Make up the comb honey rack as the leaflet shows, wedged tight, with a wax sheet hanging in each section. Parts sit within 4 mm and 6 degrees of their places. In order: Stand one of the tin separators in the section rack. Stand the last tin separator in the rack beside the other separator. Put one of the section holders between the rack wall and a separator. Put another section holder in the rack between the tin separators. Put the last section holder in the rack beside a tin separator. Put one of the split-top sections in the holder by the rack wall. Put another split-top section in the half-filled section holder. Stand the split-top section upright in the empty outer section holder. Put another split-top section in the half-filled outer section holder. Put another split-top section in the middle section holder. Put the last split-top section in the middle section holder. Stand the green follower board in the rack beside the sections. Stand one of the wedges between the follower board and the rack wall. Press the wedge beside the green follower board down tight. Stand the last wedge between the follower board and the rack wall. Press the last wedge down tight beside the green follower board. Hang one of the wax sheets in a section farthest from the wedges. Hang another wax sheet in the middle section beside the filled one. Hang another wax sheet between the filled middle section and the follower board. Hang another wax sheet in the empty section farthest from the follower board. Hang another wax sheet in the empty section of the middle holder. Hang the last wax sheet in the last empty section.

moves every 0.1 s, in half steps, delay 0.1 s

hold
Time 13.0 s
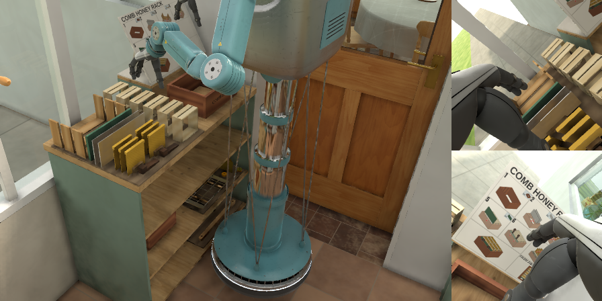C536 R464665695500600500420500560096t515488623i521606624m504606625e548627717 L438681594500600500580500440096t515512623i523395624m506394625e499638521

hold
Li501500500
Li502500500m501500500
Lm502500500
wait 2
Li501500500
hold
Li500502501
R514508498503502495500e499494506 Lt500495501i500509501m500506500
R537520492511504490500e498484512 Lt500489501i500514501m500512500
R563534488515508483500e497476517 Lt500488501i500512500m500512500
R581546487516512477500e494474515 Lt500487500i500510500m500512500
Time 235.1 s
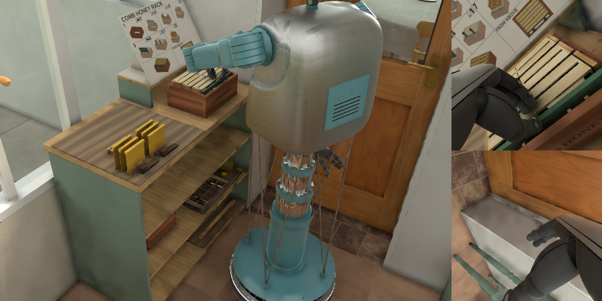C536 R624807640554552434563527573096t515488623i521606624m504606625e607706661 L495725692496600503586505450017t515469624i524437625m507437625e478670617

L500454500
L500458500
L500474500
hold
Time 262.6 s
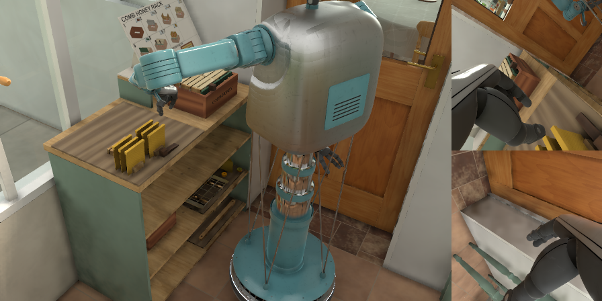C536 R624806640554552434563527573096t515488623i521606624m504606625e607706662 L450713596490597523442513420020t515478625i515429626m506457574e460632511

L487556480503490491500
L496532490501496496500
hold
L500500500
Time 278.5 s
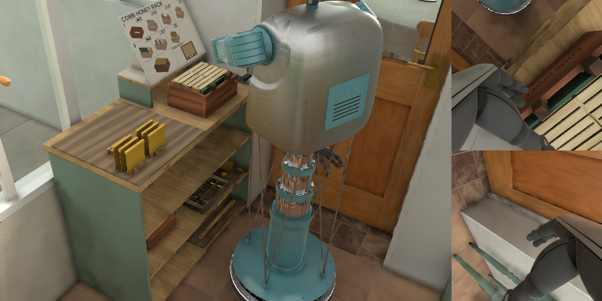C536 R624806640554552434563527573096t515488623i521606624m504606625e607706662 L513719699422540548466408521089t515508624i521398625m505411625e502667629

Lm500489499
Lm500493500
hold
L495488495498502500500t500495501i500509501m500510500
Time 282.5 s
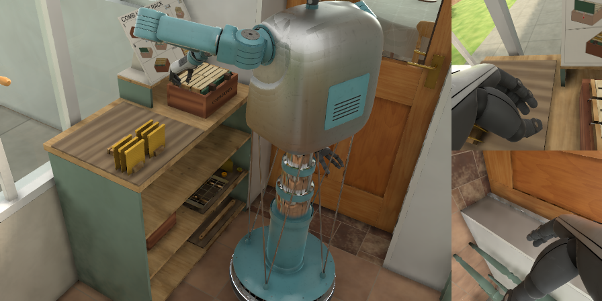C536 R624806640554552434563527573096t515488623i521606624m504606625e607706662 L461709648507592538599490507016t515469624i524438625m506437625e445629582

L474498478484530511500e488510453
L474498478484532511500e490514453
L472498476482532511500e492514453
L472498476482532511500e495512456
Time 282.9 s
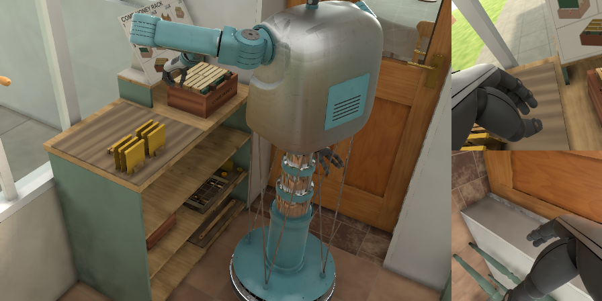C536 R624806640554552434563527573096t515488623i521606624m504606625e607706662 L456709643506597524599497484016t515469624i524438625m506437625e443630573

L472498476482532511500e495502456
L474498478482532511500e497508460
L474498478482532511500e497506458
L476500480484528511500
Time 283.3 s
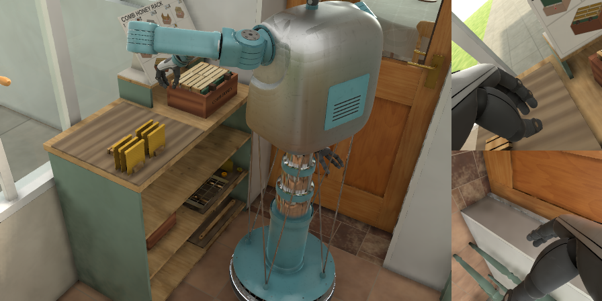C536 R624806640554552434563527573096t515488623i521606624m504606625e608706662 L450708637502600509592501461016t515469624i524438625m506437625e442632563

L481500483487522508500
L488500490493514505500e501506482
L495500495
hold
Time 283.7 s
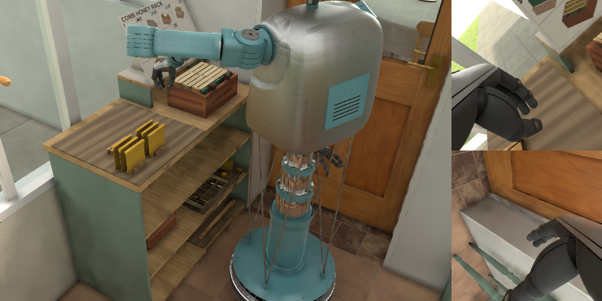C536 R624806641554552434563527573096t515488623i521606624m504606625e607706662 L446708634498600501586503448016t515469624i524438625m506437625e442632558

hold
hold
L498500498
L495500497 B499500498
L493500493500498500500 B499499495
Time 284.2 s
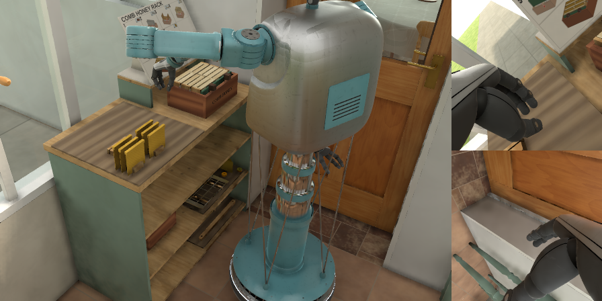C536 R624806640554552434563527573096t515488623i521606624m504606625e607706661 L446708634498600502586503448016t515469624i524438625m506437625e442633557

L492500489500496500500 B498498493
L489500486 B498498492
L487500480500496500500 B497498490
L482500477500494500500 B497497487
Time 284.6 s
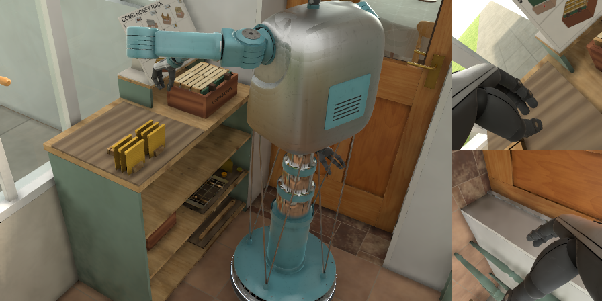C536 R626806639552552433565527571096t515488623i521606624m504606625e610706660 L446708634498600502586503448016t515469624i524438625m506437625e442633557

L480500475500494500500 B496497485
L477500473500492500500 B495497484
L475500470500492500500 B495496483
L474500466500492500500 B495496481
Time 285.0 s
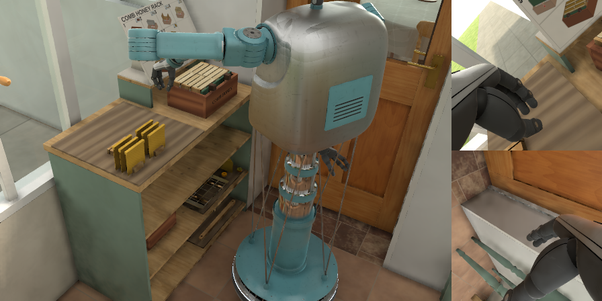C536 R630806636549552430568527568096t515488623i521606624m504606625e615706658 L446708633498600502586502449016t515469624i524438625m506437625e443634555

L474500466498492500500 B495496480
L472500464498490500500 B494496479
L469500462500490500500 B494495478
L469498461500490500500 B494495478
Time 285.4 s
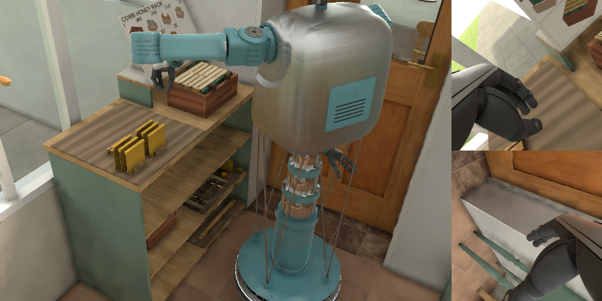C536 R636806631545552427572527564096t515488623i521606624m504606625e622706654 L446708633498600501586502449016t515469624i524438625m506437625e445636554

L469498462500490500500 B494495477
L469500462500490500500 B494496477
L469500461500490500500 B494496477
L467500459500490500500 B494495477
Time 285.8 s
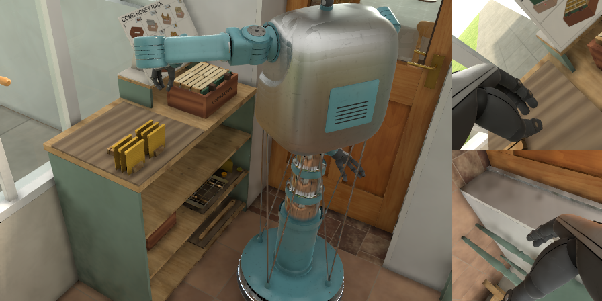C536 R643806626540552424576527559096t515488623i521606624m504606625e630706649 L446708633498600501586502449016t515469624i524438625m506437625e448638552

L469500461500490502500 B494495478
L472500464500492502500 B494495479
L472502464500492500500 B494496479
L472502466500490500500 B494496480
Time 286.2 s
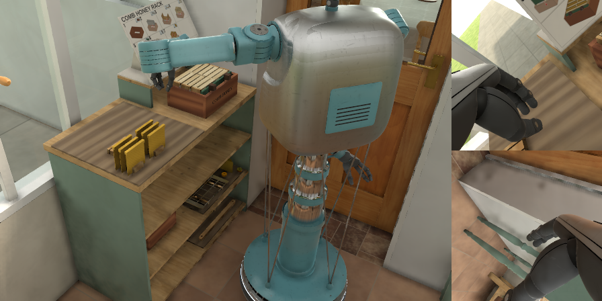C536 R649806620534552422580527553096t515488623i521606624m504606625e638706644 L446708633498600501586503449016t515469624i524438625m506437625e452640550

L474500468500492500500e515516467 B495496482
L477500471500492500500 B496496484
L480500475500494500500 B496497485
L480500477500494500500 B496497486
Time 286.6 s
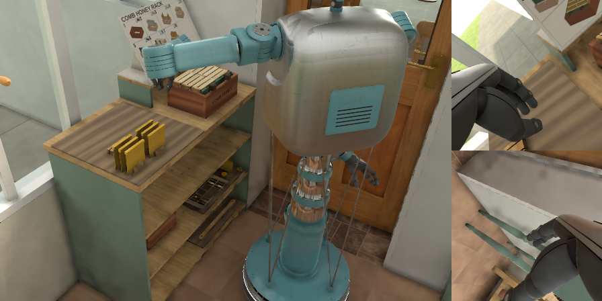C536 R653806614530552420583527549096t515488623i521606624m504606625e644706640 L445708633498600502586502449016t515469624i524438625m506437625e455643549

L482500479500494500500 B497498488
L487500484 B497498490
L490500487500498500500 B498498493
L492500491500498500500 B499499495
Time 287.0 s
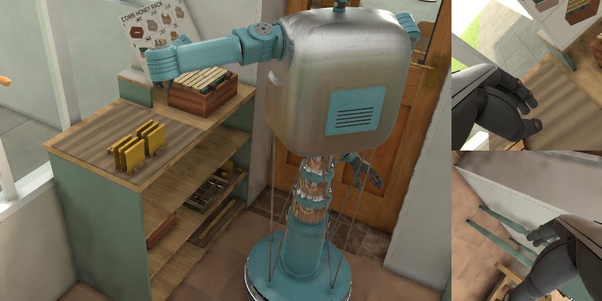C536 R656806610527552419585527545096t515488623i521606624m504606625e648706636 L445708633498600501586502449016t515469624i524438625m506437625e457644548

L495500495 B499500497
hold
hold
hold
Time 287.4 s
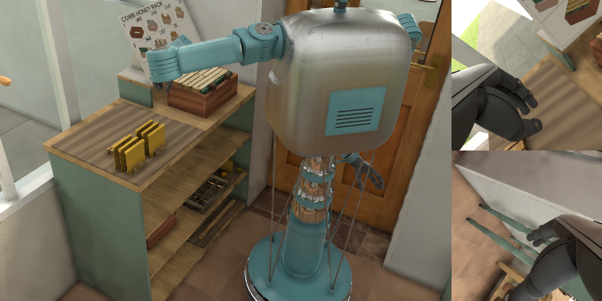C536 R657806609526552419585527544096t515488623i521606624m504606625e649706635 L445708632498600501586502449016t515469624i524438625m506437625e458644547

L498500498
L489500482
L479500459
L470500438
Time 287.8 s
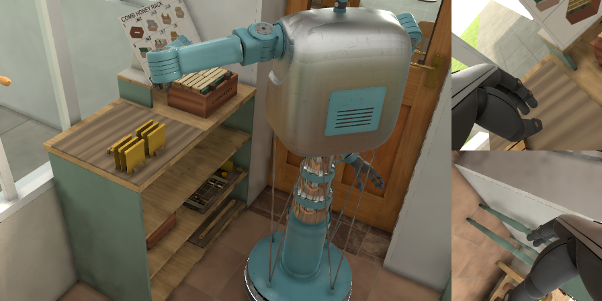C536 R657806609526552419585527544096t515488623i521606624m504606625e649706635 L444708631498600501586502449016t515469624i524438625m506437625e459645545

L459504426e544514424
L456516420e549516427
L459530422500502500500
L464548431
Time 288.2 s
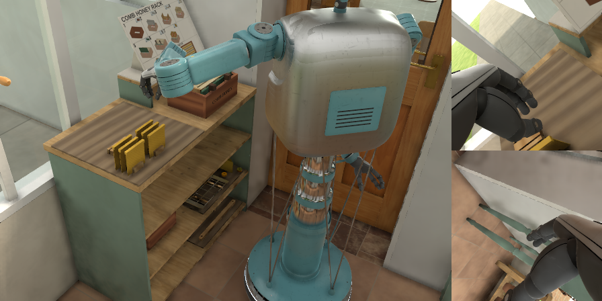C536 R657806609526552419585527544096t515488623i521606624m504606625e649706635 L436710616498600501586502449016t515469624i524438625m506437625e467648531

L469558444
L478556463500500502500e513512490
L488544478e509518494
L496524488e506512497
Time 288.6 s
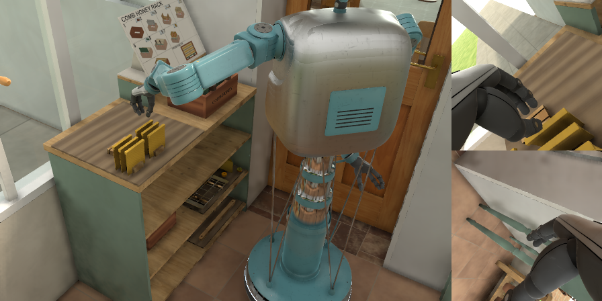C536 R657806609526552419585527544096t515488623i521606624m504606625e649706635 L430721604498600501585502448016t515469624i524438625m506437625e473649524

Le502504500
hold
hold
L498516500
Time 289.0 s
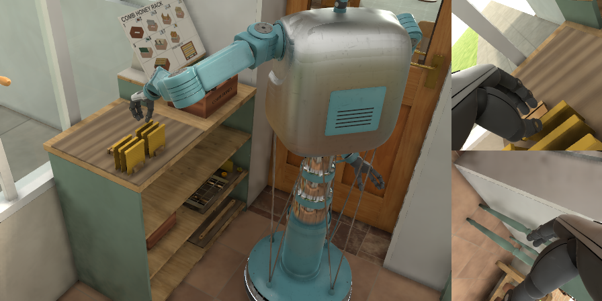C536 R657806610526552419585527544096t515488623i521606624m504606625e649706635 L429724602498600502585503448016t515469624i524438625m506437625e473650524

L498530500
L498534502
L500530500500498502500
L500520500
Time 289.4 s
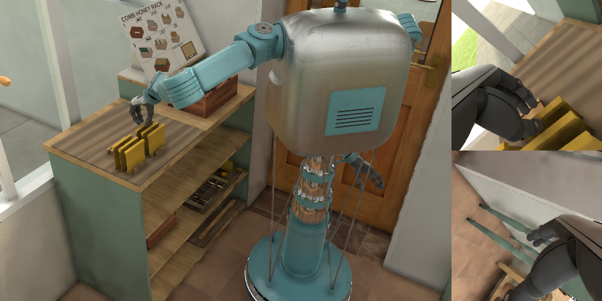C536 R657806609526552419585527544096t515488623i521606624m504606625e649706635 L429729602498600502585503448016t515469624i524438625m506437625e472652525

hold
hold
Lt500498500i500502500m500503500
Lt500495500i500504500m500505500
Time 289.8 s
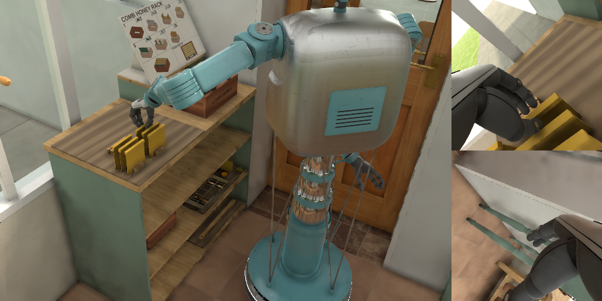C536 R657806609526552419585527544096t515488623i521606624m504606625e649706635 L429731602497600502586504449016t515469624i524438625m506437625e472653526

Li500504500m500505500
Lt500496500i500504500m500505500
Lt500501500i500504500m500500499
Lt500499500i500501500m500501500
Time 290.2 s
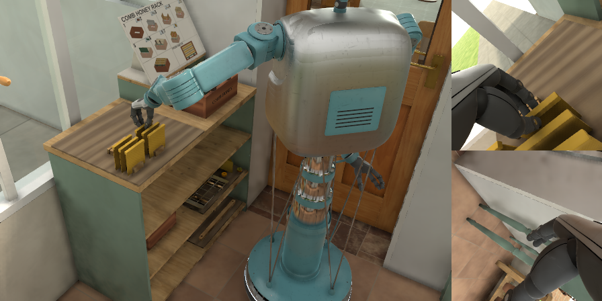C536 R657806609526552419585527544096t515488623i521606624m504606625e649706635 L429731602497600502586504449008t515466625i524442625m506442626e472653526

Lt501495498m500502499
Lt501490497i499502499m500505499
Lt501488496i499504498m500505497
Lt501490497i499505498m500506497
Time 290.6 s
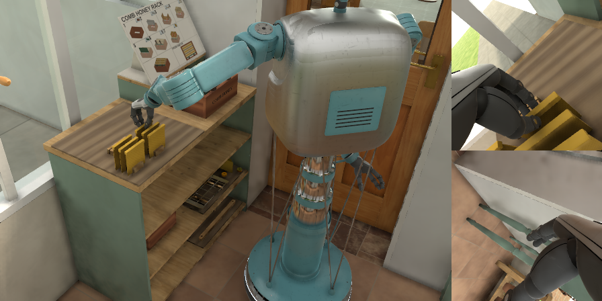C536 R657806609526552419585527544096t515488623i521606624m504606625e649706635 L429731602497600502586504449007t515465624i524442625m507443625e472653526

hold
Lm499505498
L500496500
L502478500
L504456499e508486487
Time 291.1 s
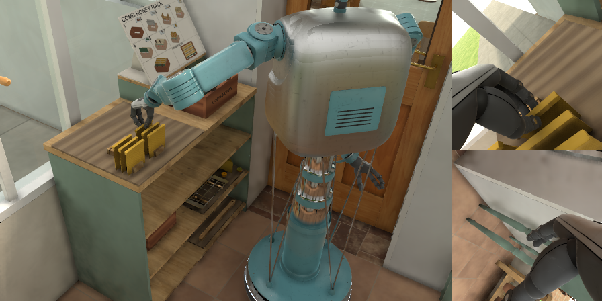C536 R657806609526552419585527544096t515488623i521606624m504606625e649706635 L429730602497600502586504449007t515464624i524443625m506443625e472653526

L505432503e508476485
L507418515e501472492
L516432548498500500500e479486520
L528456581e456496552
